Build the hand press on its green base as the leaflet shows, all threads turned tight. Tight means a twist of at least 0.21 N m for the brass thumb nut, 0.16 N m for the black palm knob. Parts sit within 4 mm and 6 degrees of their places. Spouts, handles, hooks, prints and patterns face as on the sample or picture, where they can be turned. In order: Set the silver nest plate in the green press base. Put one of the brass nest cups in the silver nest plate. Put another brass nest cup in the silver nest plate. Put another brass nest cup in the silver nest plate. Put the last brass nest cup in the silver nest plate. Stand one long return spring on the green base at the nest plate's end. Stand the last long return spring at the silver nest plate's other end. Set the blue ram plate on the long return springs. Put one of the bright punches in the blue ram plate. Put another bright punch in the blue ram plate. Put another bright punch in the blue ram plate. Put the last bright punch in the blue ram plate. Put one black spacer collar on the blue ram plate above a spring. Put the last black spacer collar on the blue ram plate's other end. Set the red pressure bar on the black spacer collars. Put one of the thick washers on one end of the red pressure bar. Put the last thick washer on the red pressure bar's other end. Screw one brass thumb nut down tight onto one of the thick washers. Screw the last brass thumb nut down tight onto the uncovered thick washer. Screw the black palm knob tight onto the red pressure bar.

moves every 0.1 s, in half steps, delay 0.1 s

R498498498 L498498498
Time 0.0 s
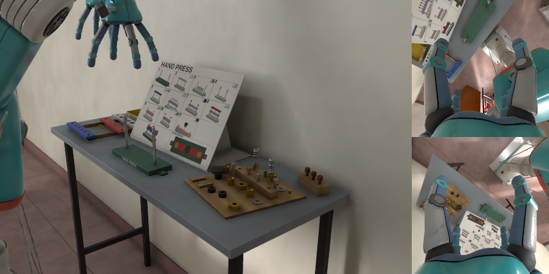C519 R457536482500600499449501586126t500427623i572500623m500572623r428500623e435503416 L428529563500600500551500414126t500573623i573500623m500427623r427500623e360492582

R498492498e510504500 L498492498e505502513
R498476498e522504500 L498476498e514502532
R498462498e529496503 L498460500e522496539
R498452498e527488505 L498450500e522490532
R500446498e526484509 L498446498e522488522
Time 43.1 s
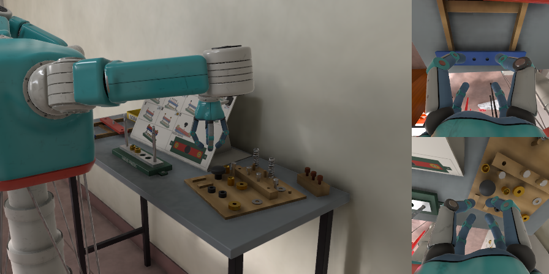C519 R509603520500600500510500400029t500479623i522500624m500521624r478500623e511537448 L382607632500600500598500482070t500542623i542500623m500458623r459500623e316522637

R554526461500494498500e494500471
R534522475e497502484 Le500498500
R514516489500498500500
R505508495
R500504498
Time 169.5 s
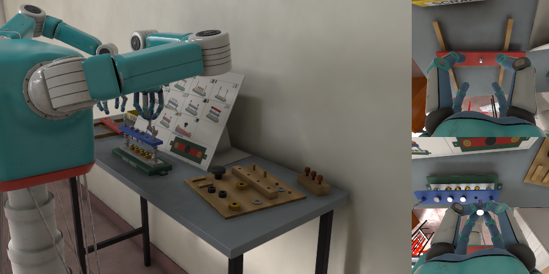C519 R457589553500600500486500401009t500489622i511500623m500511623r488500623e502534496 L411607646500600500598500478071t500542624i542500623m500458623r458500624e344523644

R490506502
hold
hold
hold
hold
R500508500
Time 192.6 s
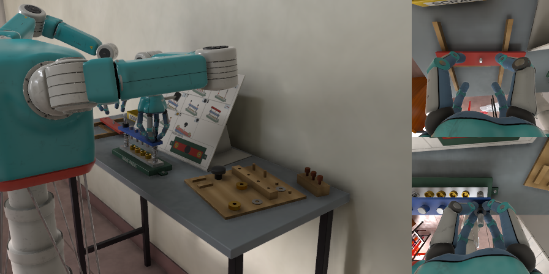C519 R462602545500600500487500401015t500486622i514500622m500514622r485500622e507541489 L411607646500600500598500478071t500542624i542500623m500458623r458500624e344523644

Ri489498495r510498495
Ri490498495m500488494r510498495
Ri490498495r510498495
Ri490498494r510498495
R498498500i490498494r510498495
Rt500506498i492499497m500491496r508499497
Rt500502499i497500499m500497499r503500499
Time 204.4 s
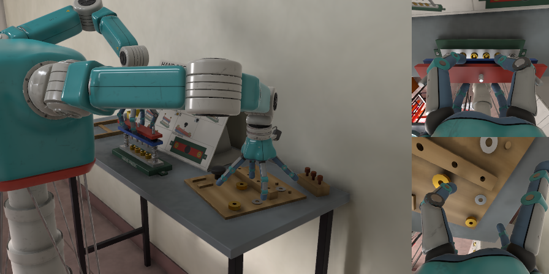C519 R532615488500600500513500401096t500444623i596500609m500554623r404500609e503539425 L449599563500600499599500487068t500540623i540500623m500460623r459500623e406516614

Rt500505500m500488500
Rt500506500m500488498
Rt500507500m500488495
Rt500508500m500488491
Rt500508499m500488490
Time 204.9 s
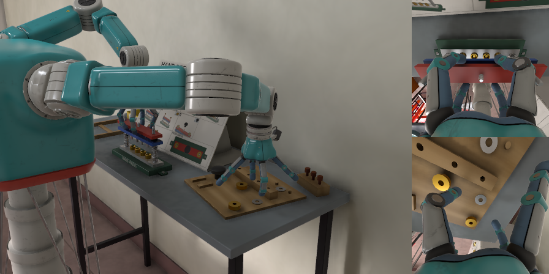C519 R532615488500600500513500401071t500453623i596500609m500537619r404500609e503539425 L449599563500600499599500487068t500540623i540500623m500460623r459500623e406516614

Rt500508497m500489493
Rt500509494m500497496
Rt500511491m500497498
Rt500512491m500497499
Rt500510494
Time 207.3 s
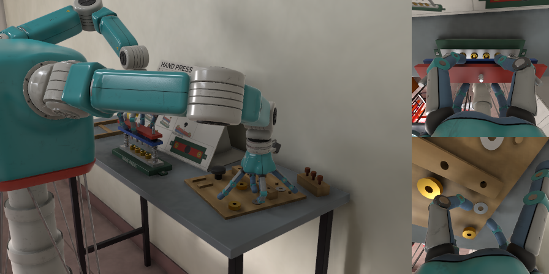C519 R532625488500600500513500401036t500475611i597500608m500525611r407500611e505544427 L449599563500600499599500487068t500540623i540500623m500460623r459500623e406516614

R498516498
R500508498r498500499
Rr498500498
Rt500504501m500496501r497500498
hold
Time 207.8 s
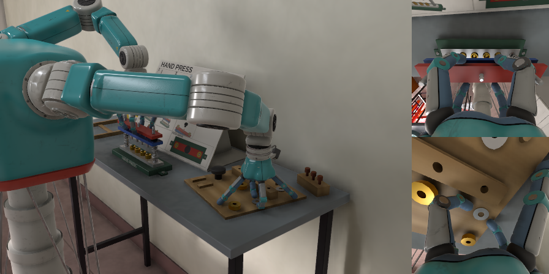C519 R532627488500600500513500401036t500475610i597500608m500525610r405500610e505545427 L449599563501600499599499487068t500540623i540500623m500460623r459500623e406516614

hold
R499506496500500502500t500504501m500496501
Rt500503500m500496500
Rt500503500m500496501
Rt500503500m500496501
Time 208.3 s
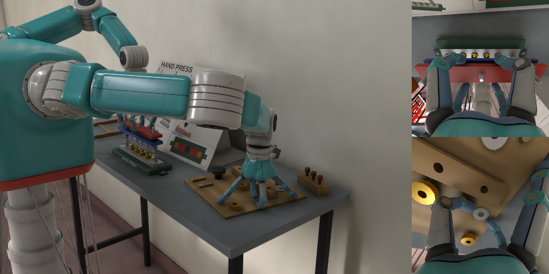C519 R532627488500600500513500401029t500479611i597500608m500522610r405500610e505545427 L449599563500600499599499487068t500540623i540500623m500460623r459500623e406516614

Rm500496501
Rt500503500m500496500
Rt500503500m500498500
Rt500504500m500501500
Rm500501501
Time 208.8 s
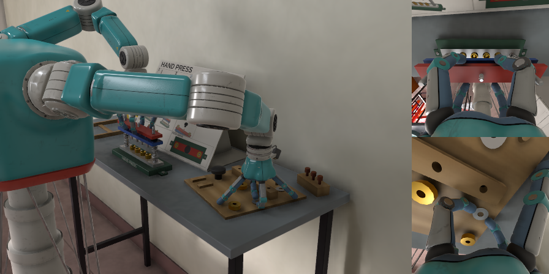C519 R532627488500600500513500401025t500483611i597500608m500521610r405500610e505545427 L449599563500600499599499487068t500540623i540500623m500460623r459500623e406516614

Rt500503501
Rt500503501m500501501
Rt500503501
Rt500503500
Rt500504500
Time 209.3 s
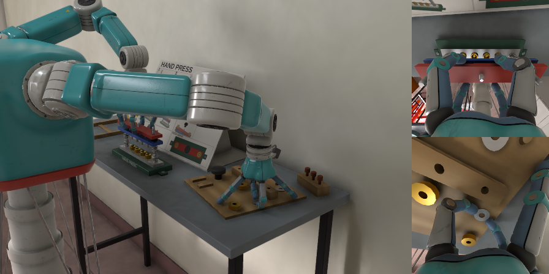C519 R532627488500600501513501401023t500486611i597500608m500522610r405500610e505545427 L449599563500600499599499487068t500540623i540500623m500460623r459500623e406516614

Rt500499500
Rt500501499i498500502m500497499r500500499
Rt500501498i495500504m500495498r502500501
Rt500502499r503500503
Ri495500504m500496499r503500503
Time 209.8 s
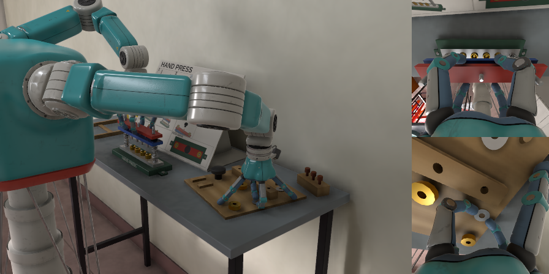C519 R532628488500600500513500401022t500486610i594500611m500521609r406500611e505545427 L449599563500600499599499487068t500540623i540500623m500460623r459500623e406516614

Ri495500504r504500503
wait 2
R497498496
R497492496
R500488498t500503499i495500504m500496499r503500502
R500482498t500503498i495500504m500495498r502500502
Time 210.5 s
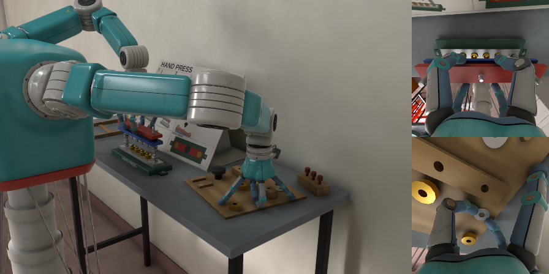C519 R532626488499600500513500401020t500486610i590500614m500520610r412500615e505544427 L449599563500600499599500487068t500540623i540500623m500460623r459500623e406516614

R500480500t500504498i494500504m500494498r501500501
R500482500m500494497r501500500
Rr502500501
Rt500505497i496500503m500493496
Ri495500503r505500503
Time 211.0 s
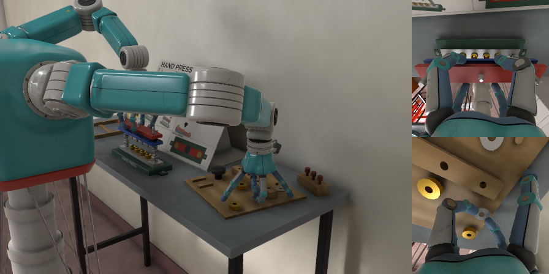C519 R532623488500600500513500401020t500487611i584500618m500520610r415500617e504543426 L449599563500600499599500487068t500540623i540500623m500460623r459500623e406516614

hold
Ri500500499
Ri500500499r503500502
Ri498500501
Ri495500502
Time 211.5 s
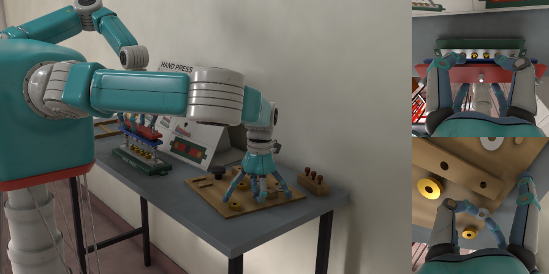C519 R532624488500600500513500401020t500487611i580500620m500520610r420500620e504543426 L449599563500600499599500487068t500540623i540500623m500460623r459500623e406516614

R498496498r500500499 L500496498
R498488498 L500488498
R498478500 L498474498
R491460506r503500501 L498454500
R482446514e498474500 L498438500e483464497
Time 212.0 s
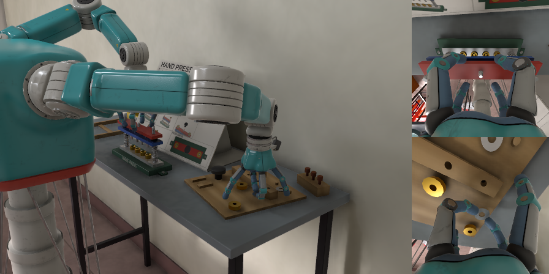C519 R531617489500600500513500401020t500487611i575500622m500520610r422500620e504541425 L449592563500600499599499487067t500540623i540500623m500460623r459500623e404513614

R463442531500502500500e502472510 L496420501
R444446549500504500500 L491408508
R432460562500506500500 L471422530
R427470567500506500500 L451446554
R425476569498506500500 L438472569
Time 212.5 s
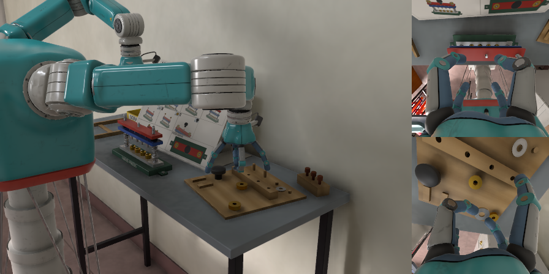C519 R515606504500600500508500400020t500487611i575500622m500520610r424500621e506537432 L442574572501600499599499487067t500540623i540500623m500460623r459500623e392503619

R425476569500506500500 L431490574
R425476567500506500500 L429498576
R425476567500506500500 L431498576e409504546
R423476567500506502500 L431498574e405506538
R425476567500504502500 L431498574e400512533
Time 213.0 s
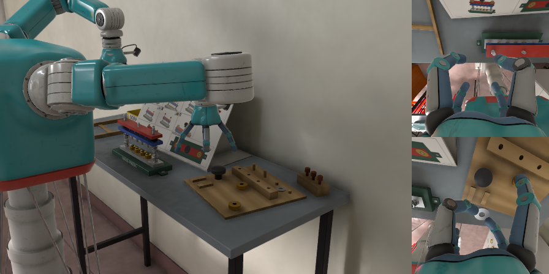C519 R496601522500600500503500400020t500487611i575500622m500520610r424500621e511539451 L425573591501600499599499487067t500540623i540500623m500460623r459500623e367504634

R425478569500504500500 L431500576
R425476569500506500500 L431498576
R425476567500506500500e491490595 L429498574
R425476567500506500500e483488595 L431498574
R425476567502506500500e477490594 L431498574
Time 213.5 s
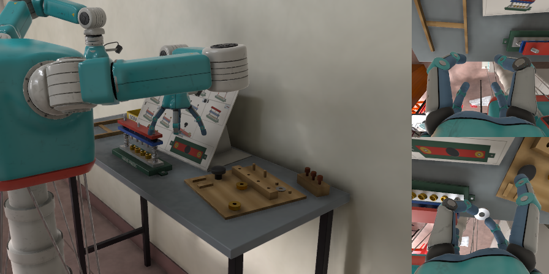C519 R476595542500600500498500400020t500487611i575500622m500520610r424500621e510537478 L406573613501600499599499487067t500540623i540500623m500460623r459500623e338510639

R425476567502506500500 L432498574
R425476567500506500500 L441496566
R425476567500506500500 L449496554
R425476567500506502500 L464498537
R425476567502504502500 L478498522
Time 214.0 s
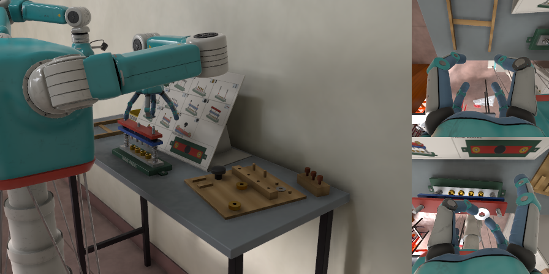C519 R453588563500600500492500400020t500487611i575500622m500520610r424500621e499534503 L391574630500600499599499487067t500540623i540500623m500460623r459500623e318515636

R427478569502504500500
R427478567500506500500 L496496503
R434484559500506500500
R446494549
R465504531502502500500
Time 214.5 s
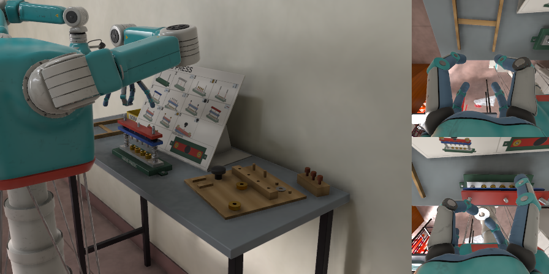C519 R436585579500600500488500401020t500487611i575500622m500520610r424500621e482532521 L390573631500600500599500487067t500540623i540500623m500460623r459500623e317516635

R481510516 L502498498
hold
R498500500
hold
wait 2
R500508500
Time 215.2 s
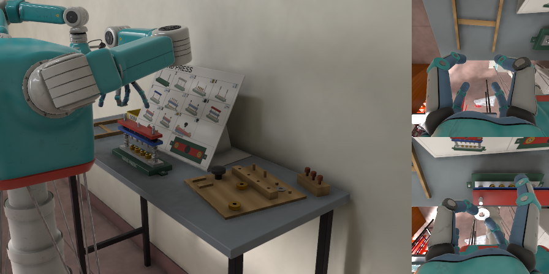C519 R435587581500600501487501401020t500487611i575500622m500520610r424500621e479533523 L390573631500600500599500487067t500540623i540500623m500460623r459500623e317516635

R500518502
R500524502
R500524502
R500520502
R500514500
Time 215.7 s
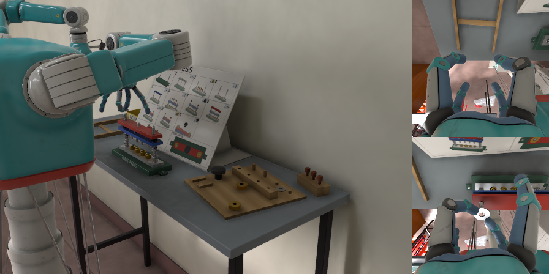C519 R435593581500600500487500401020t500487611i575500622m500520610r424500621e479536524 L390573631500600500599500487067t500540623i540500623m500460623r459500623e317516635

R498510498
R498512498
R500516500
R500518500
R500514498
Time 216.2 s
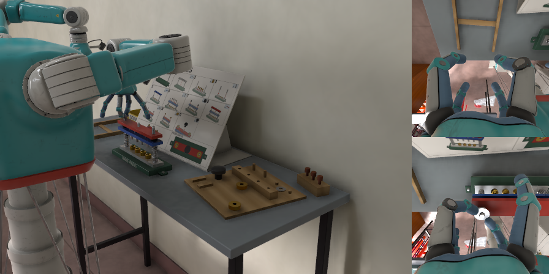C519 R435598582500600500487500401020t500487611i575500622m500520610r424500621e479539524 L390573631500600500599500487067t500540623i540500623m500460623r459500623e317516635

R498510498
R500506500
hold
R500498500
R498498500
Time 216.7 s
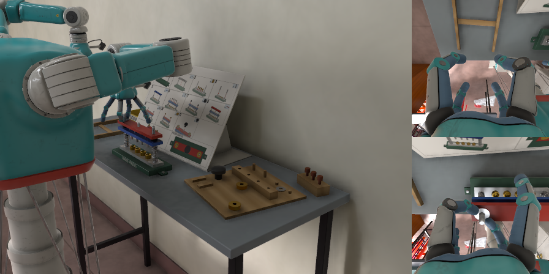C519 R435600582500600501487501401020t500487611i575500622m500520610r424500621e479540524 L390573631500600500599500487067t500540623i540500623m500460623r459500623e317516635

hold
R496498499
R497498496
R499498496
R502498498
R502498500
hold
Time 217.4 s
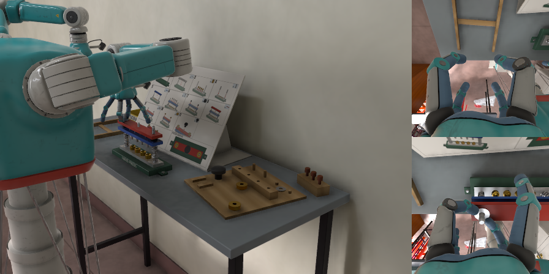C519 R435600581500600501487501401020t500487611i575500622m500520610r424500621e480540524 L390573631500600500599500487067t500540623i540500623m500460623r459500623e317516635

R498498500
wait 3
Rt500502499m500496498
Rt500500499m500499500
Rt500498500m500502500
Rt500497500m500503500
Rt500493500i503500499m500506500r497500499
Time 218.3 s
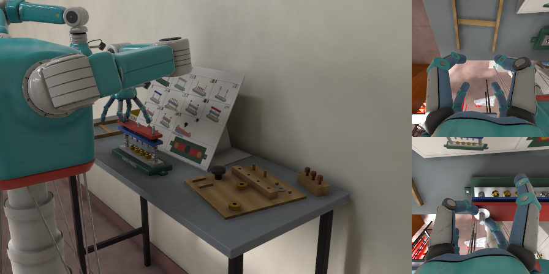C519 R435600582500600501487501401021t500486610i575500622m500521610r424500621e479540524 L390573631500600500599500487067t500540623i540500623m500460623r459500623e317516635

Rt500491500i512500494m500503500r490500495
Ri514500492m500501501r488500493
Rt500496501i513500492r489500493
R500492498i511500492r489500492
R500482498
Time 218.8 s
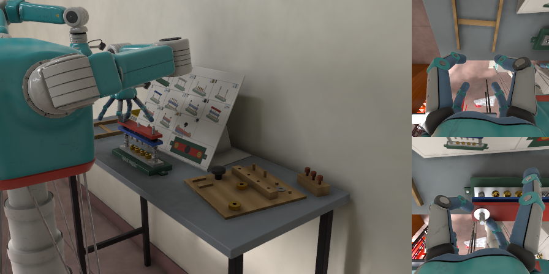C519 R435599581500600501487500401034t500476611i591500613m500524611r410500614e479540524 L390573631500600500599500487067t500540623i540500623m500460623r459500623e317516635

R500464498i505500496r494500495
R500444498
R514430489498496500500
R534422477498490500500
R556434463500482500500t500498500m500501500
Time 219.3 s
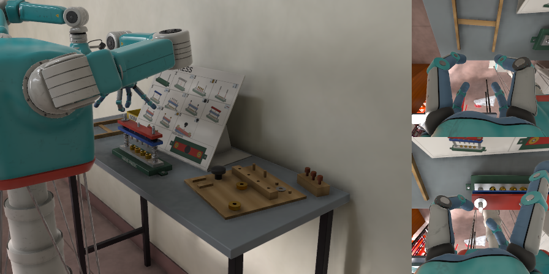C519 R439584579500600500491500400034t500476611i596500609m500524611r404500609e482531521 L390573631500600500599500487067t500540623i540500623m500460623r459500623e317516635

R574462449500476500500
R585484443500472500500t500499500
R587494443500470500500
R587496443500470500500
R587498441500472498500
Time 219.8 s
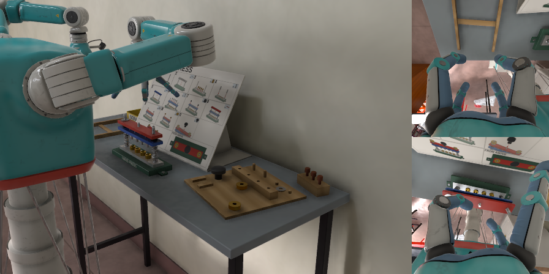C519 R462579564499600500517500402037t500475611i596500609m500525611r404500609e499530502 L390573631500600500599500487067t500540623i540500623m500460623r459500623e317516635

R589498441500472498500
R587498441500470500500
R587498443500470500500
R587498443500472500500
R587498443500472500500
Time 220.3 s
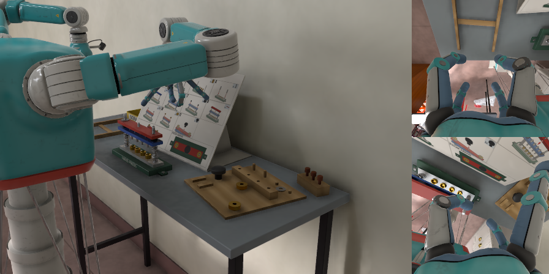C519 R484579549500600501541501409037t500475611i596500609m500525611r404500609e509533479 L390573631500600500599500487067t500540623i540500623m500460623r459500623e317516635

R587496441500470498500
R587496441500470498500
R587498443498470500500
R587498443500472500500
R587496443500472500500
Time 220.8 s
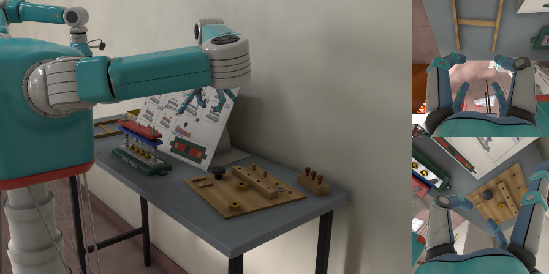C519 R511579531499600500566501425037t500475611i596500609m500525611r404500609e511534459 L390573631500600500599500487067t500540623i540500623m500460623r459500623e317516635

R587496443500470498500
R587498443500470498500
R587498443500470500500
R587498443500470500500
R583508444500472498500
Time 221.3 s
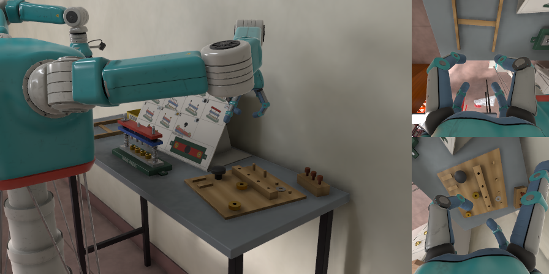C519 R533579517499600500583501444037t500475611i596500609m500525611r404500609e510535448 L390573631500600500599500487067t500540623i540500623m500460623r459500623e317516635

R578524449500474498500
R562546460500478498500
R540566474502486500500
R520578486500494500500
R505582495
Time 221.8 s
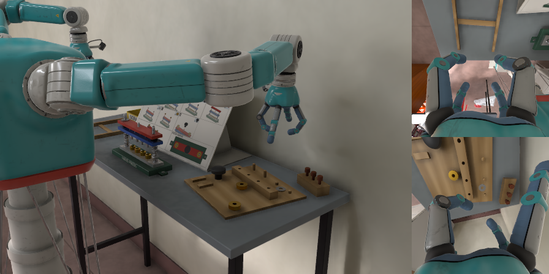C519 R550594505499600500592501461037t500475611i596500609m500525611r404500609e510541445 L390573631500600500599500487067t500540623i540500623m500460623r459500623e317516635

R500582500
R498578500
R498562498
R498540500e501514504
R500520500e500502502
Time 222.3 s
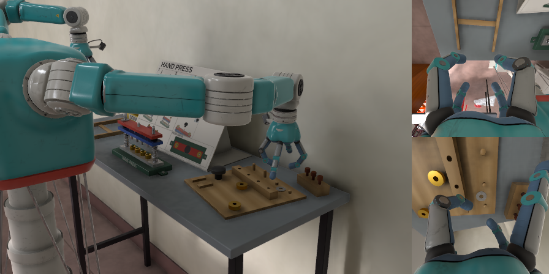C519 R549613505499600500592500461037t500475611i596500609m500525611r404500609e511549445 L390573631500600500599500487067t500540623i540500623m500460623r459500623e317516635

hold
hold
hold
hold
hold
R494496491498500500500
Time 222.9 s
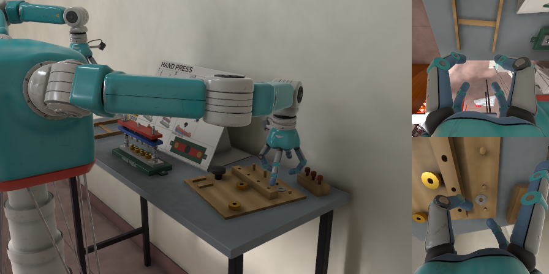C519 R550614505500600500592500461037t500475611i596500609m500525611r404500609e511549446 L390573631500600500599500487067t500540623i540500623m500460623r459500623e317516635

R490496479492500501500
R484496460485500505500
R477494445479498508500
R474492436478498510500
R473494432476500511500
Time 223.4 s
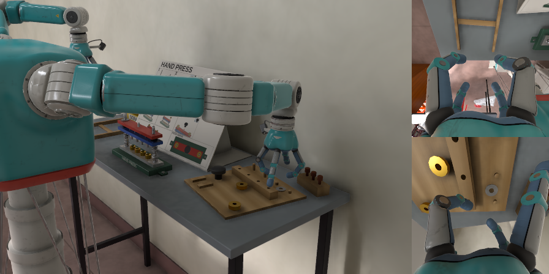C519 R545614496495599487593500462037t500475611i596500609m500525611r404500609e510547441 L390573631500600500599500487067t500540623i540500623m500460623r459500623e317516635

R477500443479500508500
R485504462485500507500
R492510479491500504500
R496516491
R497518496498500500500
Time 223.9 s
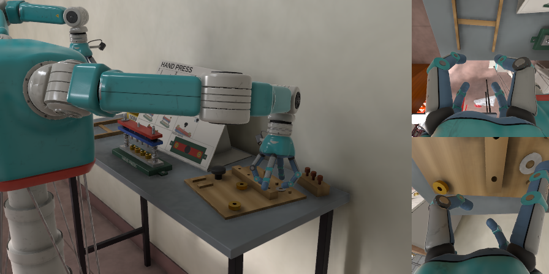C519 R541615484489596473593500462037t500475611i596500609m500525611r404500609e509547439 L390573631500600500599500487067t500540623i540500623m500460623r459500623e317516635

R498518498
R500516500
R500512500
R504506501
R509500504
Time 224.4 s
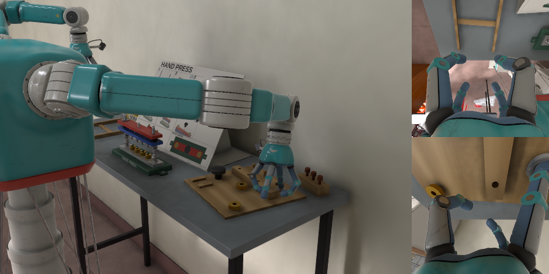C519 R541620484489595472592500462037t500475611i596500609m500525611r404500609e509549440 L390573631500600500599500487067t500540623i540500623m500460623r459500623e317516635

R511498506i501500499
R511496504
R506488501
R502478500
R498474500
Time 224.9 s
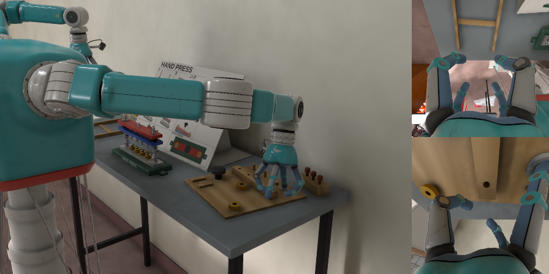C519 R544619485489595472593500462036t500475611i596500609m500525611r404500609e510549441 L390573631500600500599500487067t500540623i540500623m500460623r459500623e317516635

R498476500
R500484498
hold
hold
hold
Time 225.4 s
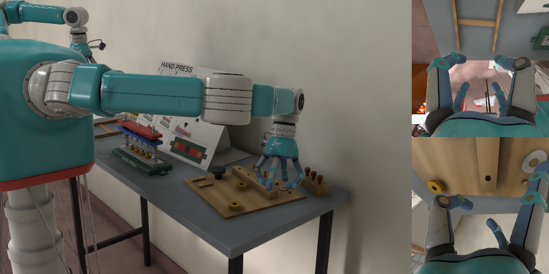C519 R544615485489595472592500462036t500475611i596500609m500525611r404500609e510548441 L390573631500600500599500487067t500540623i540500623m500460623r459500623e317516635

R502498510504502499500
R508496523509502496500
R518494543517502493500
R524492561522504490500
R525492571526506489500
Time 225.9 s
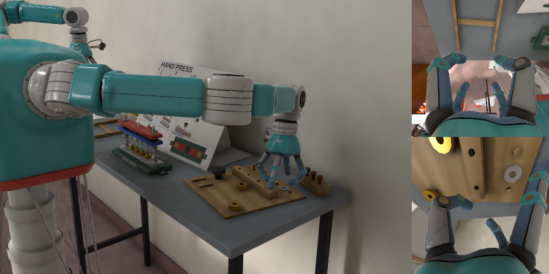C519 R547615494493598484592500460036t500475611i596500609m500525611r404500609e510549444 L390573631500600500599500487067t500540623i540500623m500460623r459500623e317516635

R527494568526506489500
R519494549521504490500
R511496528513502493500
R505496513
hold
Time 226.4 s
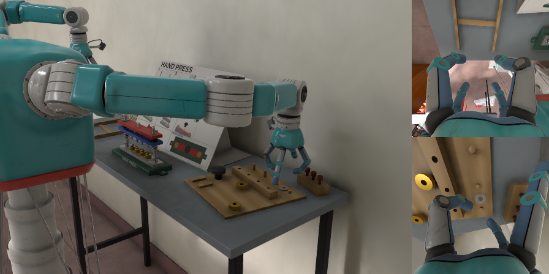C519 R553614507500600500590500457036t500475611i596500609m500525611r404500609e511550448 L390573631500600500599500487067t500540623i540500623m500460623r459500623e317516635

hold
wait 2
R498510498
R498522498
R498536500
R498546500
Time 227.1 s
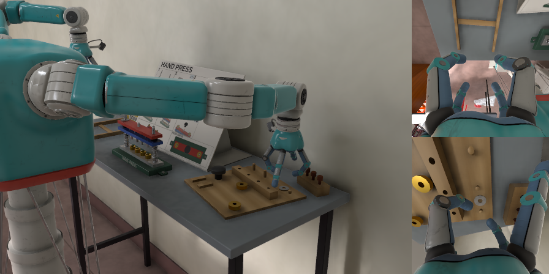C519 R552619507500600500590500457036t500475611i596500609m500525611r404500609e511552449 L390573631500600500599500487067t500540623i540500623m500460623r459500623e317516635

R498542500
R498530500
R498522498
R498516498
R500508500
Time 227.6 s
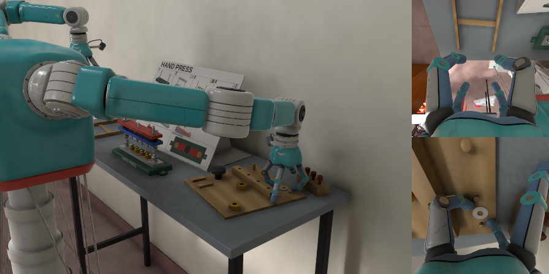C519 R552627507500600500590500457036t500475611i596500609m500525611r404500609e511557450 L390573631500600500599500487067t500540623i540500623m500460623r459500623e317516635

hold
Rt500504501m500496501
hold
hold
Rt500504500m500495500
hold
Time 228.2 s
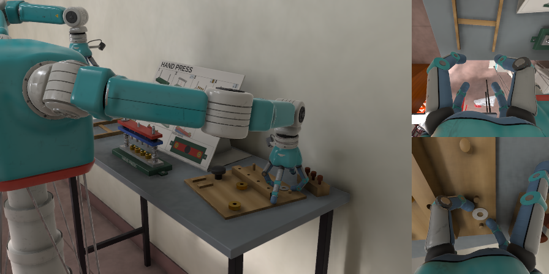C519 R552627507500600500590500457031t500478611i596500609m500523611r404500609e511557450 L390573631500600500599500487067t500540623i540500623m500460623r459500623e317516635

Rm500495500
Rt500503501
Rm500496501
Rt500503501m500496501
Rt500504500m500496500
